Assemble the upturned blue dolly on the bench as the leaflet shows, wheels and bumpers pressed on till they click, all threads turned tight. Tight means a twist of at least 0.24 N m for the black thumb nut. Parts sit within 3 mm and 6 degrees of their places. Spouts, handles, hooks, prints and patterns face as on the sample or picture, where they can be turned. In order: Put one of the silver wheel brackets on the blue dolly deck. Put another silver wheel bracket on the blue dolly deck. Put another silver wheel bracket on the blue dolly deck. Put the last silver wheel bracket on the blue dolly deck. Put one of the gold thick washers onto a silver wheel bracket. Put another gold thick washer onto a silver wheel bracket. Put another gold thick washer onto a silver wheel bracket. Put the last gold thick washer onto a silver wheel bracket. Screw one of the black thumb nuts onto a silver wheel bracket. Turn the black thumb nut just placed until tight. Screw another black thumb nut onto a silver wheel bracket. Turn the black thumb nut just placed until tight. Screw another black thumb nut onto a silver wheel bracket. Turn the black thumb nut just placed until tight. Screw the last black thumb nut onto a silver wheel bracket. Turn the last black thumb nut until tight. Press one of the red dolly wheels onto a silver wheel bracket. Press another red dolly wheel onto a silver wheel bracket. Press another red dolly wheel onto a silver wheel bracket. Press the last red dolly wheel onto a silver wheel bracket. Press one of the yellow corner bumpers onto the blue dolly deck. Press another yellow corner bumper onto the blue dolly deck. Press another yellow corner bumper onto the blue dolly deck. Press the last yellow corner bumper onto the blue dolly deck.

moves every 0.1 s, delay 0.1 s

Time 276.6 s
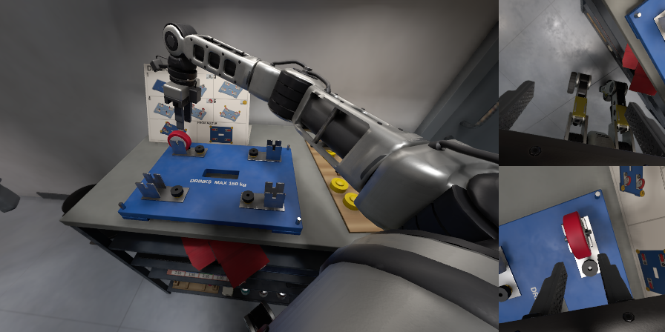C542 R454563369477597503525503597038e527531334 L418542270500600500583500555110e383506209 E466542

R557491494496514497500e555501507
R559493494496514497500
R559495495496514497500
R558497495496515497500
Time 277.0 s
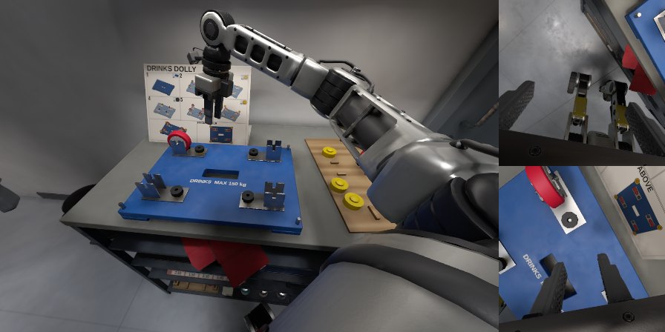C542 R476560367480598503542506590038e545531336 L418542270500600500583500555110e383506210 E466542

R558497495496515497500
R558497494496514497500
R558498494497514497500
R558499494497515497500
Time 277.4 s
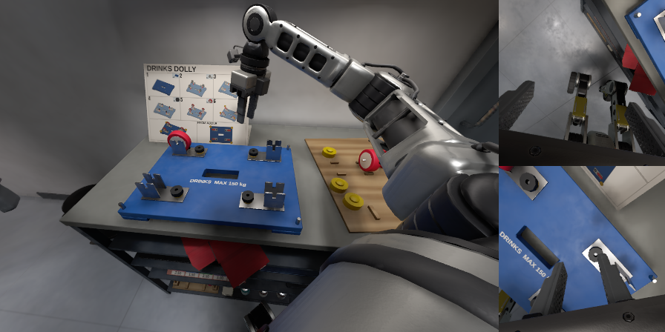C542 R500559364484599502561508579038e565533333 L418542270500600500583500555110e383506210 E466542

R558500495497515497500
R558500495497514497500
R557501495498514497500
R557501495498514497500
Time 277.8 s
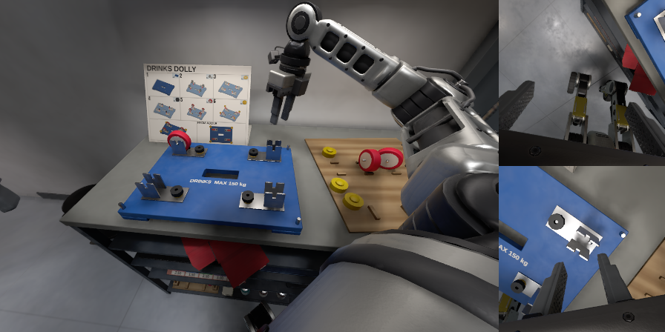C542 R525559362489599501577508564038e583533325 L418542270500600500583500555110e383506210 E466542

R557502495498514497500
R557503495498514497500
R557503495498515497500
R557504495498515497500
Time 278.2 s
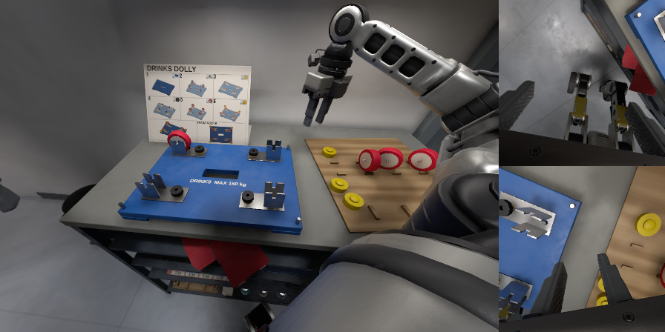C542 R552560359493600501590506543038e601532309 L418542270500600500583500555110e383506210 E466542

R557506495499514497500
R557507495499514497500
R557509495499515497500e518499472
R556511495499515497500
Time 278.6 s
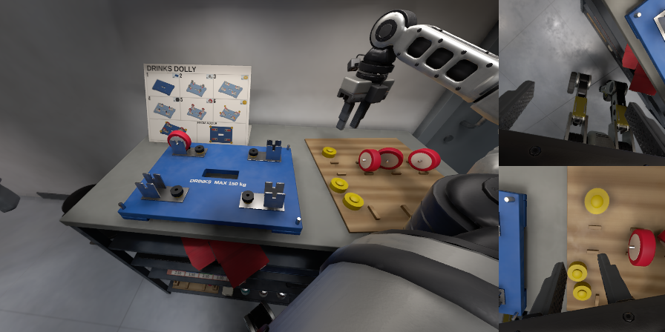C542 R577563357497600500597503523038e610530296 L418542270500600500583500555110e383506210 E466542

R554515496500514497500
R549518496500513497500
R536520496500511498500
R522520498500508498500
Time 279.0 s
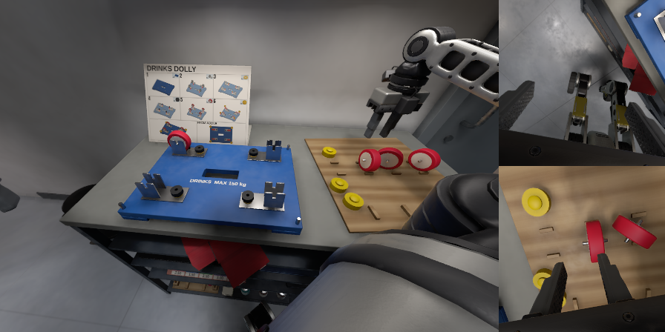C542 R596569355500600500600500505038e614529288 L418542270500600500583500555110e383506210 E466542

R510513499
hold
R500500500500500500500
hold
R499501500
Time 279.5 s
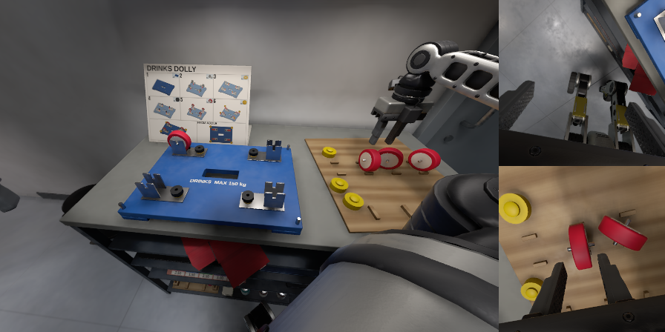C542 R600573355501600500600499500038e615529285 L418542270500600500583500555110e383506210 E466542

R499508499
R499516499500501501500
R499521499
R499522500
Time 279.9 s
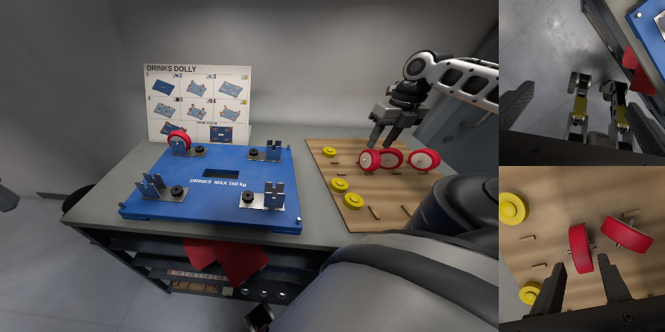C542 R599579354501600499600499499038e615529284 L418542270500600500583500555110e383506210 E466542

R499519500
R500515500
R500509500
R500503500
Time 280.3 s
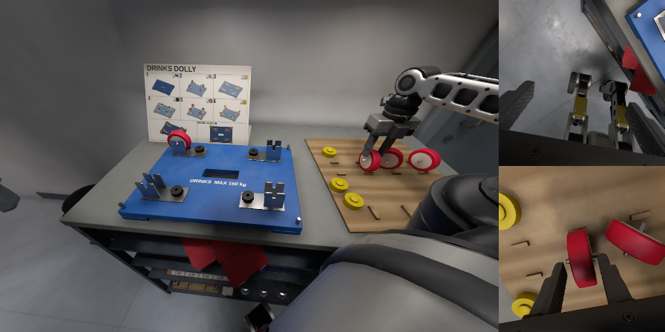C542 R599585354501600499600499499038e615529284 L418542270500600500583500555110e383506210 E466542

hold
R500500500500500500462
hold
hold
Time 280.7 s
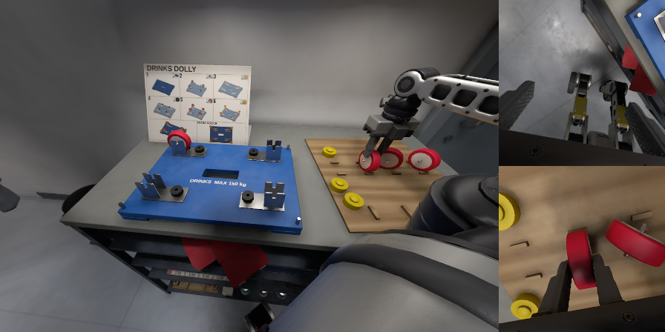C542 R599586354500600500600500499024e615528284 L418542270500600500583500555110e383506210 E466542

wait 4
Re500496499
Re499489500
Re498484501
Re498485500
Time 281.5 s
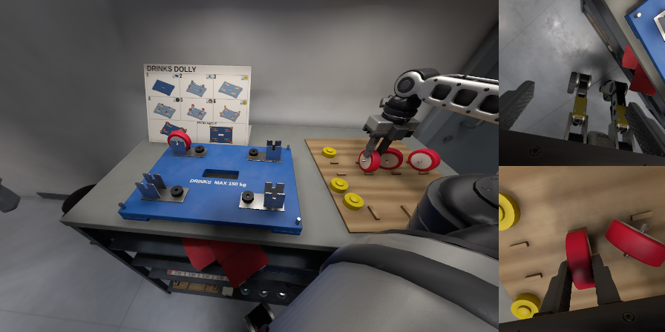C542 R599586354500600500600500499024e615527284 L418543270500600500583500555110e383506210 E466542

Re498487500
Re497485501
Re496483502
Re496484502
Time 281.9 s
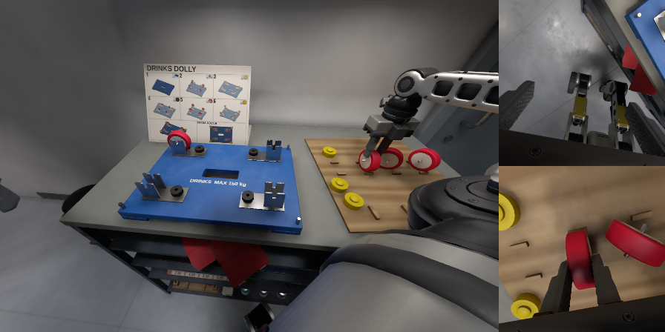C542 R599586354500600500600500499024e614520285 L418542270500600500583500555110e383506210 E466542

Re495483502
Re495484502
R500496500500499500500e495485501
R499485499500496500500e497488498
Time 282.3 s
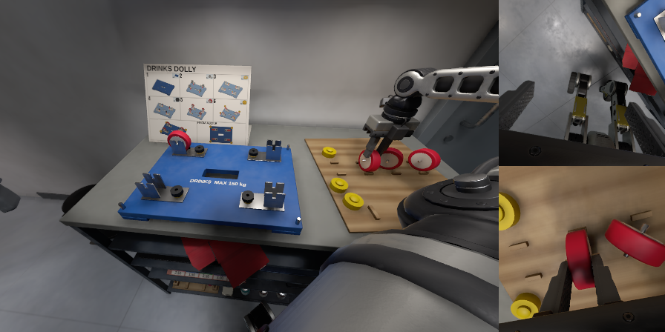C542 R599586354501600500600499499024e612513286 L418543270500600500583500555110e383506210 E466542

R496472498500493500500
R486462494500488500500
R477459489500483500500
R468464484500480500500
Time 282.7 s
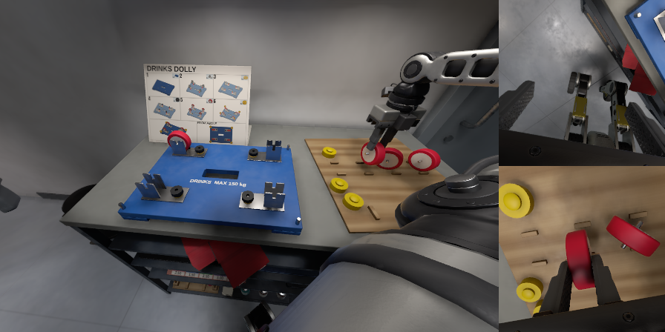C542 R596576353500600500600500510024e611509284 L418543270500600500583500555110e383506210 E466542

R462470481500480501500
R458476480499480501500
R457480479499481500500
R455484478499481500500
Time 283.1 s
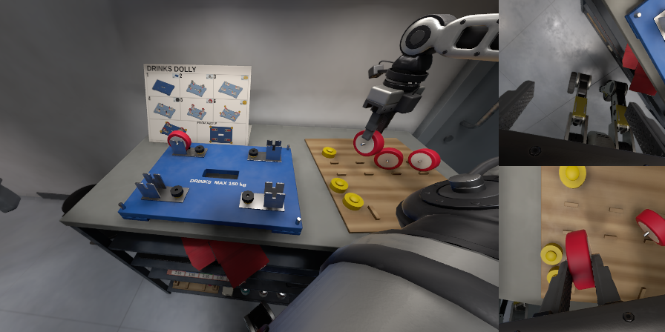C542 R579561345501600500591500542024e611506281 L418543270500600500583500555110e383506210 E466542

R454487478500480500500
R454489478500480501500
R454491478499481501500
R453492478499481501500e492511528
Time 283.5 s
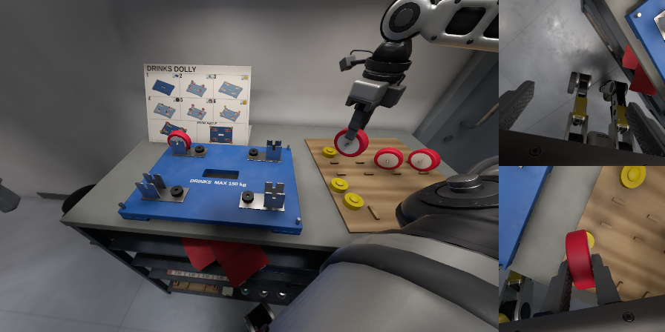C542 R559555335501600500575499566024e610509287 L418543270500600500583500555110e383506210 E466542

R454494479499481500500e489510532
R457496480500482500500e485498527
R460497481500484501500e482481518
R458497480499484501500
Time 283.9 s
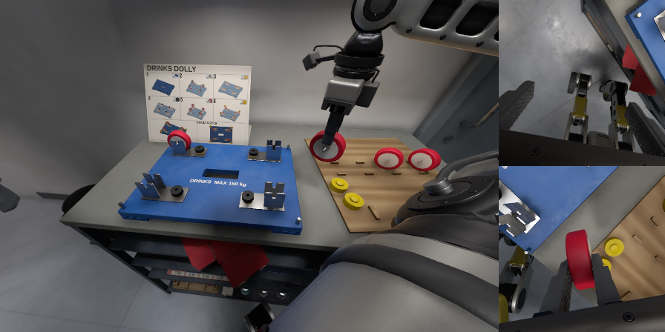C542 R541553326502600500554499584024e604507297 L418542270500600500583500555110e383506209 E466542

R454497479499482501500
R452501478499480501500
R453505478500480501500
R465518484500482501500
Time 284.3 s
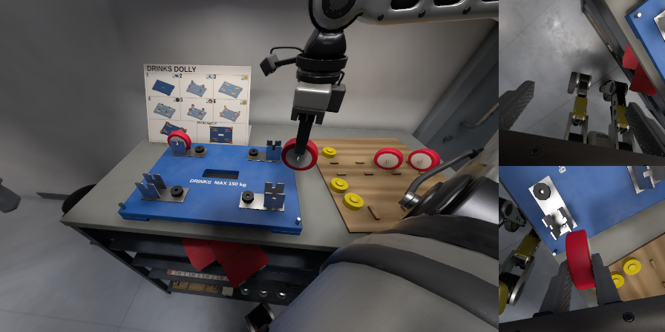C542 R524553319502600500533500594024e593493301 L418543270500600500583500555110e383506210 E466542

R483535493499485501500
R496540499499490501500
R500534500
R500520500
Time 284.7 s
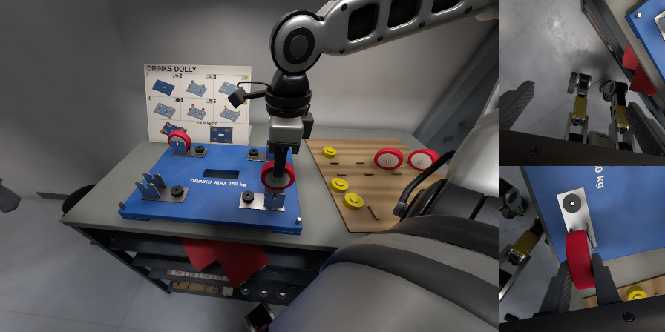C542 R515566314501600499511501599024e582490308 L418543270500600500583500555110e383506209 E466542

hold
R500501501
hold
hold
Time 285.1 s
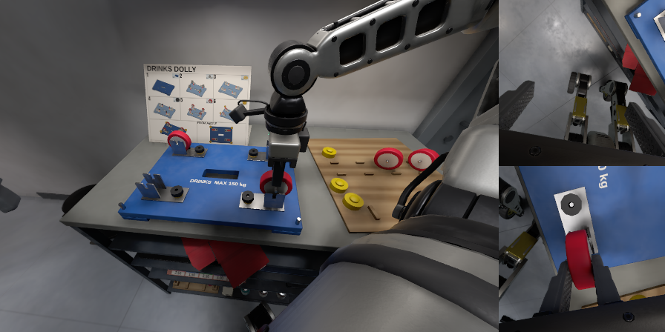C542 R515570314501600499511500599024e582490309 L418543270500600500583500555110e383506210 E466542

hold
R500500500
R500502499
R500504499
R500505500
R500505500
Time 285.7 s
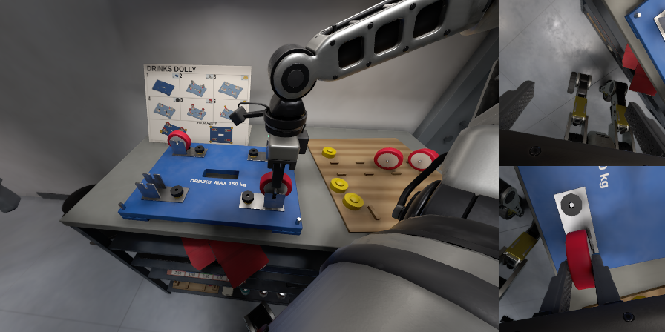C542 R515572314501600499511500599024e581490309 L418543270500600500583500555110e383506210 E466542

R500505500
R500505499
R500505499
R500505500
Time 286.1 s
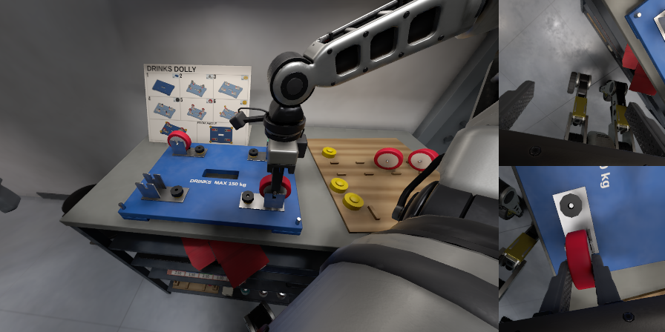C542 R515574314501600500511500599024e581491310 L418543270500600500583500555110e383506210 E466542

R501506500500500500500
R501506500
R501506500
R501505500
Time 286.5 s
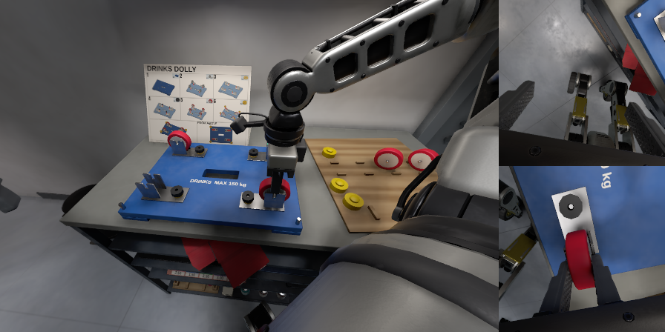C542 R515576314500600500511500599024e580491311 L418543270500600500583500555110e383506210 E466542

R501505500
R501506500
R501508499
R501510499
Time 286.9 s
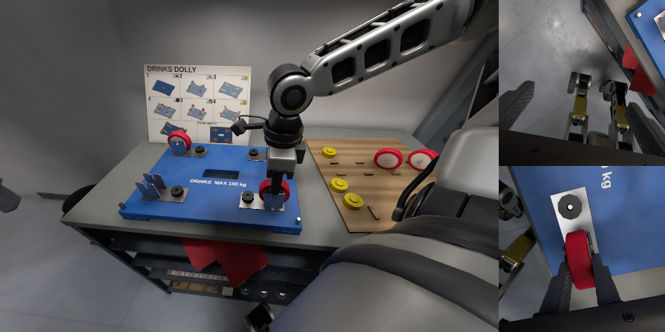C542 R515577315500600500511500599024e580491312 L418543270500600500583500555110e383506210 E466542

R501512499
R501515499
R501517499
R500500501499500500500
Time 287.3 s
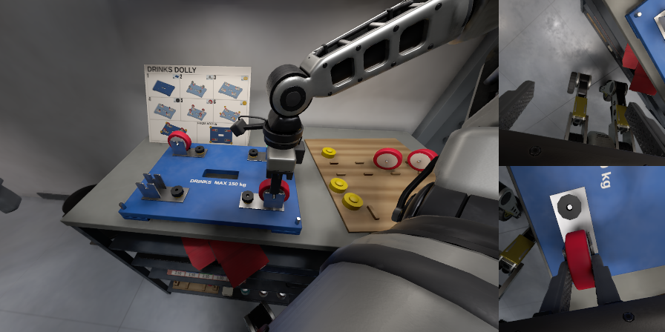C542 R515577315501600501511499599024e579491312 L418543270500600500583500555110e383506210 E466542

R500500500
hold
hold
hold
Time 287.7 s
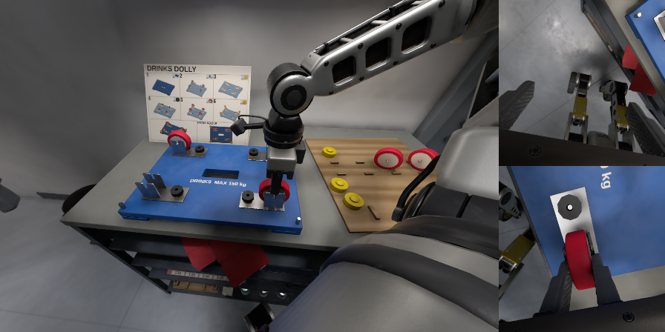C542 R515577314500600501511499599024e580491311 L418542270500600500583500555110e383506210 E466542

hold
R501499499
hold
R501498499
hold
hold
R500500500500500500500
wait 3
R501500500500500500514
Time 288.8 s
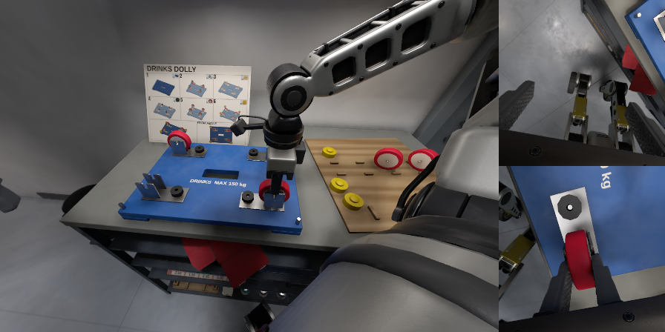C542 R515577314500600501511499599024e580491311 L418543270500600500583500555110e383506210 E466542

hold
R500500500
hold
R500495500
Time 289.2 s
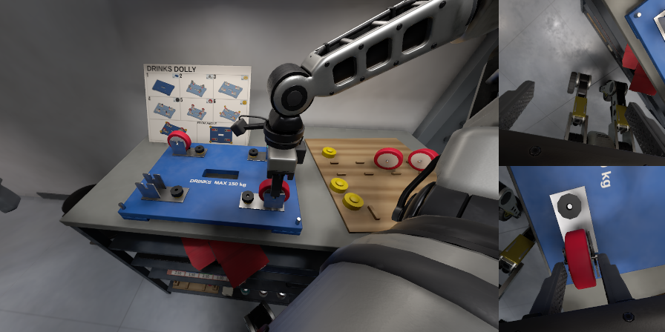C542 R515577314501600501511499599038e580491311 L418543270500600500583500555110e383506210 E466542

R501484500499500500500
R508475502499503500500
R524473508499507500500
R537479511500509500500
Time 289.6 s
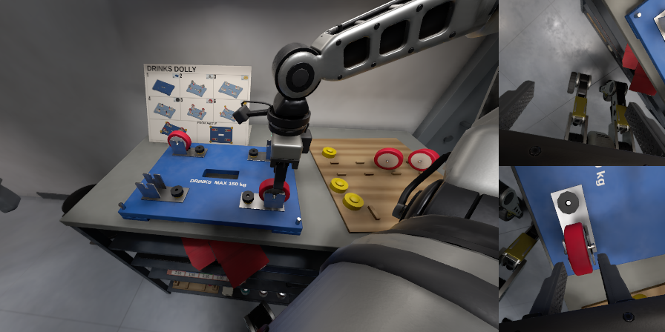C542 R518569315500600500514500599038e584491308 L418543270500600500583500555110e383506210 E466542

R537487511500509500500
R533493510500508499500e532544491
R530495510500507499500
R528497509500506499500e519535491
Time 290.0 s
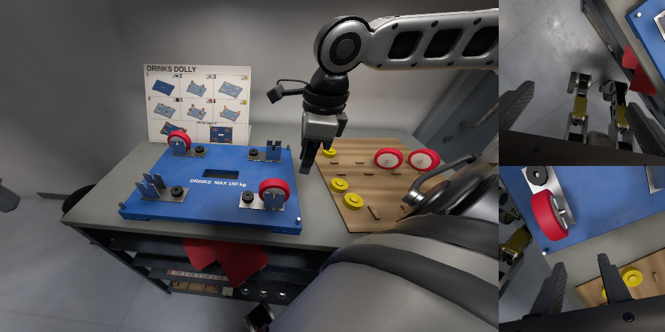C542 R532564319500600500526501596038e601507302 L418543270500600500583500555110e383506210 E466542

R525498508500505499500e512507483
R523497507500505499500e510485474
R523497507500506499500e508480472
R530497509500507499500e508480468
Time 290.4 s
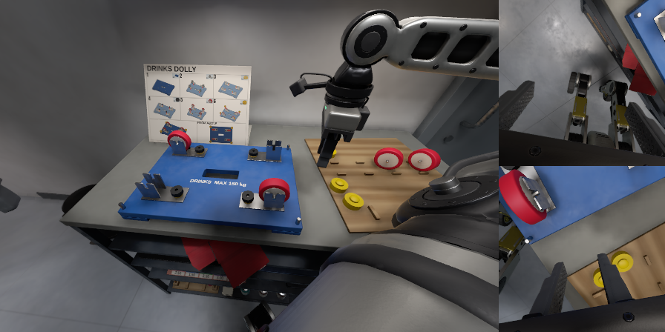C542 R543562323500600499534501594038e608513295 L418543270500600500583500555110e383506210 E466542

R541497513501510500500e509486463
R549497516501511500500e509490462
R551498516500512500500
R551499516500512499500
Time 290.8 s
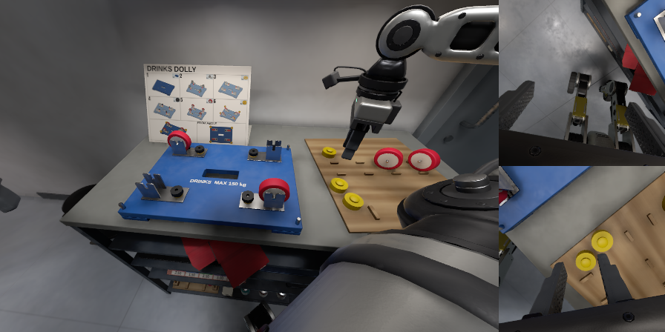C542 R563561329500600499549501587038e612506276 L418543270500600500583500555110e383506210 E466542

R551500517500512499500
R552500517500512499500
R552501517500511499500
R551502516501511499500
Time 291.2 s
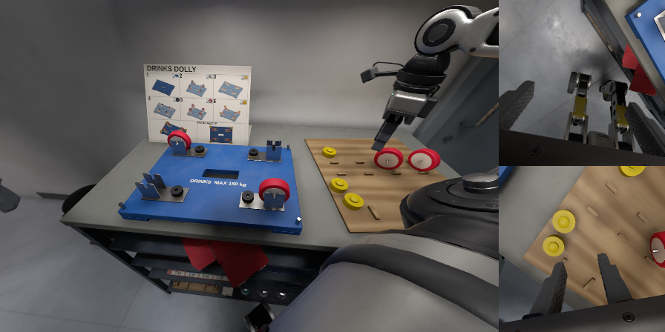C542 R585561336500600499563501577038e612504270 L418543270500600500583500555110e383506210 E466542

R550502516501512499500
R550503516500512500500
R551505517500512500500
R551506517500512499500
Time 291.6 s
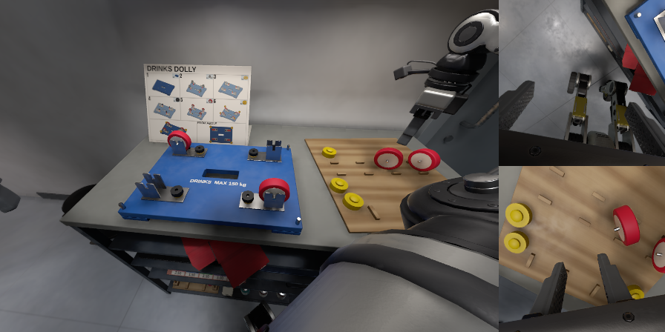C542 R607562343499600500576501565038e613506271 L418543270500600500583500555110e383506209 E466542

R550506516500512499500
R549508516500511499500
R550511517500511499500
R548514517500511499500
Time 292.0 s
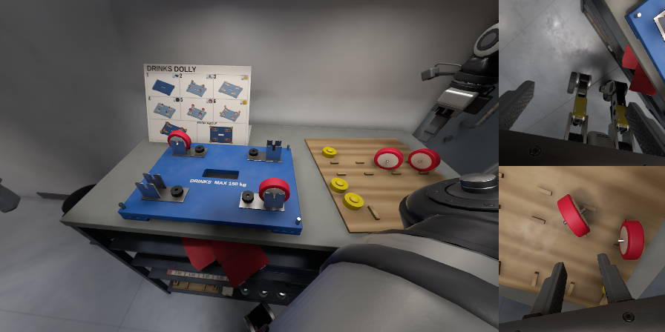C542 R626565348500600499585500553038e613508276 L418543270500600500583500555110e383506210 E466542

R545517516500511500500
R536519513501510500500
R524521508500508499500
R512516504500505499500
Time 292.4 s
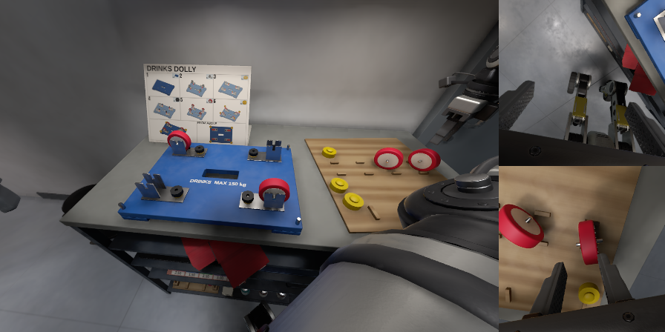C542 R644574354499600499593501538038e611518290 L418543270500600500583500555110e383506209 E466542

R504508503
hold
hold
hold
hold
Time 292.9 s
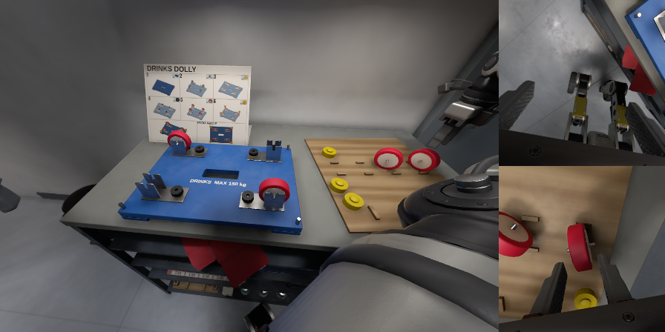C542 R646576355500600500593500536038e611519292 L418543270500600500583500555110e383506210 E466542

R499511499500501500500
R499522499
R500525500500501500500
R500521501
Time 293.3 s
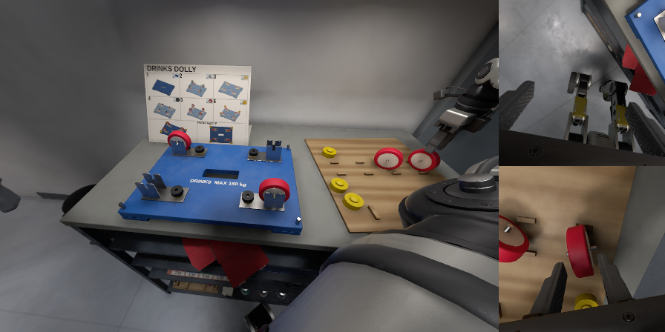C542 R645581354500600500594500535038e611520291 L418543270500600500583500555110e383506210 E466542

R499512500
R499504500
hold
R500500500500500500462
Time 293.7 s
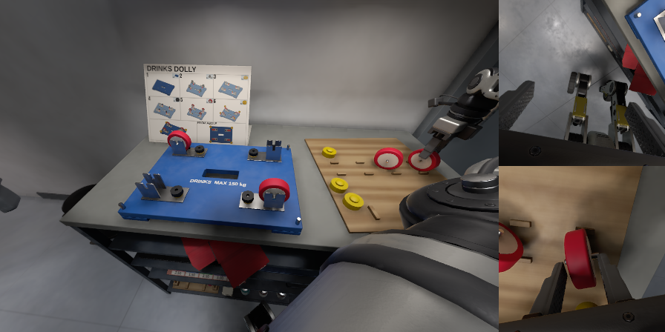C542 R645586355500600500594500535038e611522292 L418543270500600500583500555110e383506210 E466542

R500500500
hold
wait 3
R499487500500498500500
R496473500500496500500
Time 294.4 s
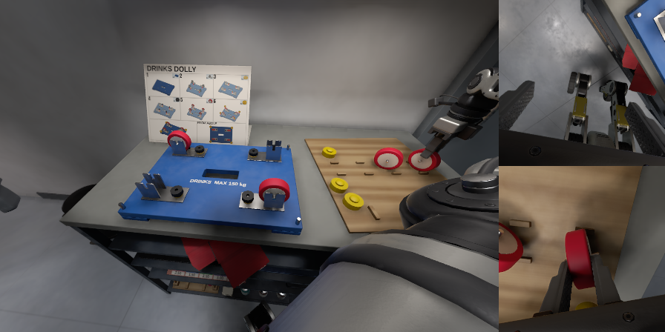C542 R645586355500600500594500535024e611522292 L418543270500600500583500555110e383506210 E466542

R485462500500493500500
R472459501500490500500
R461463502500488500500
R453470502500487500500e500483488
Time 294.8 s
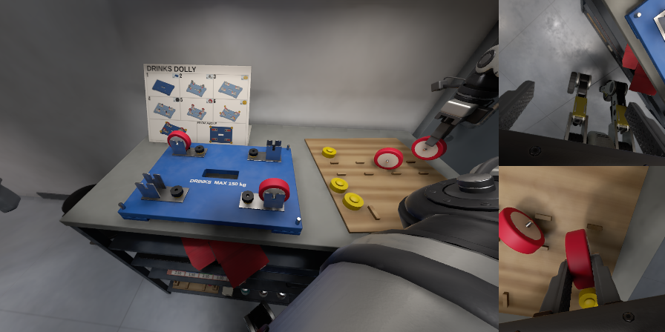C542 R637570355500600500589500546024e612515287 L418543270500600500583500555110e383506210 E466542

R449477502500487500500e499485492
R447481502500488501500
R446484503500488501500
R445486503500488501500
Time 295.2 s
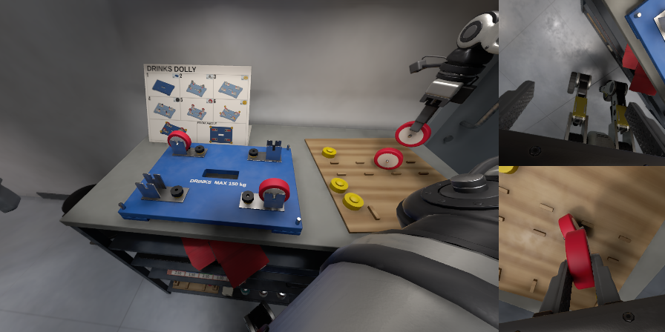C542 R618561356501600500580499560024e611511284 L418543270500600500583500555110e383506210 E466542

R444488503500487501500
R444490503500487501500
R444492503500488500500
R444493503499488500500e492510524
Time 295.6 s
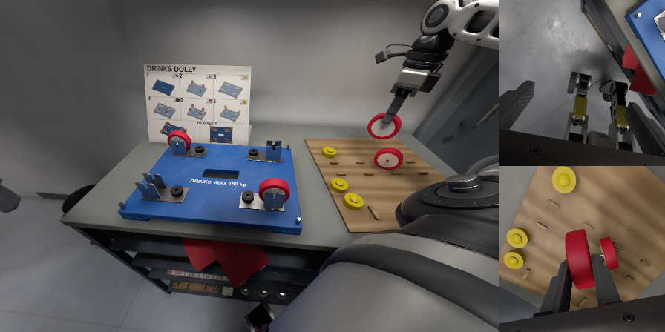C542 R591555358501600500566499575024e610512290 L418543270500600500583500555110e383506210 E466542

R447494503499488501500e489504524
R450496503500489501500e487492519
R450496503501489501500e484486518
R449496503500489501500e480480518
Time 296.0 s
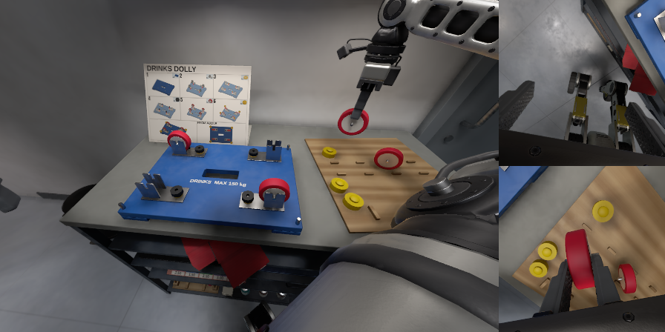C542 R569553359501600500552500585024e604510299 L418543270500600500583500555110e383506210 E466542

R447497503500489501500
R445497503500488501500
R443498503501487501500
R442499504501487501500
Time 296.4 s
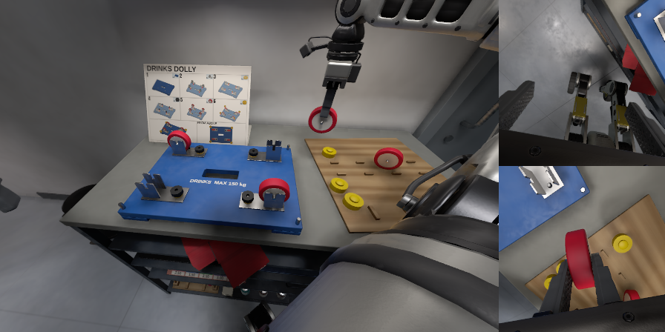C542 R550552360501600499539500592024e596502305 L418543270500600500583500555110e383506210 E466542

R443502504500487501500
R443506504500487501500
R456518503500488501500
R478535502501490501500
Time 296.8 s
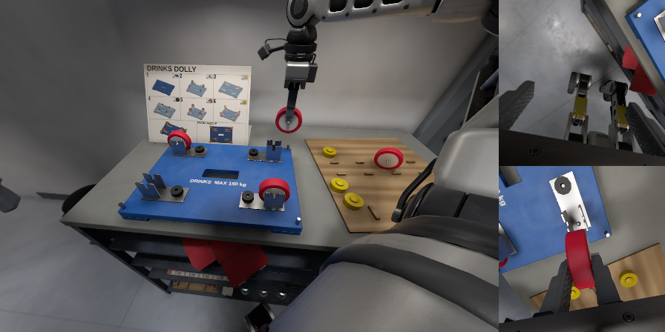C542 R523554361501600499518501598024e575493315 L418543270500600500583500555110e383506210 E466542

R495540502501494501500
R501533501
R501520501
R500509500
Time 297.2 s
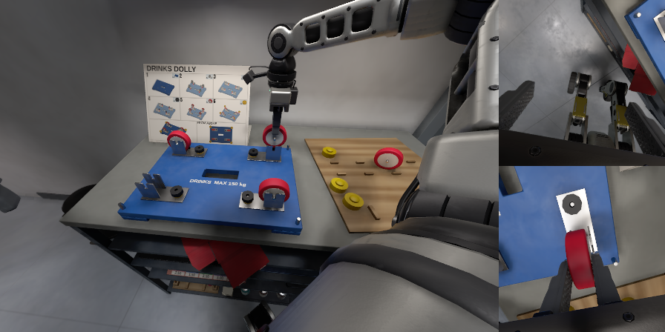C542 R520568361500600500511500599024e575496318 L418542270500600500583500555110e383506209 E466542

hold
hold
hold
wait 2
R500498501
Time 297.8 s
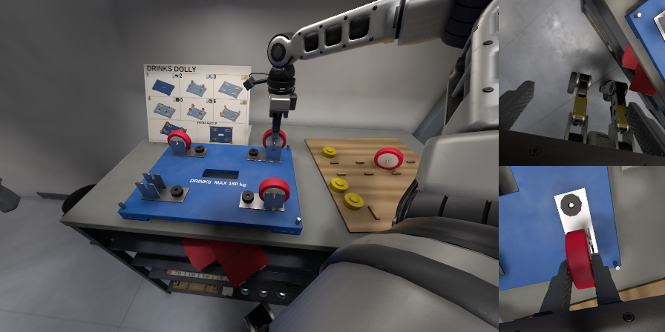C542 R520570362500600500511500599024e575497318 L418543270500600500583500555110e383506209 E466542

hold
hold
hold
R500501500
R500503499
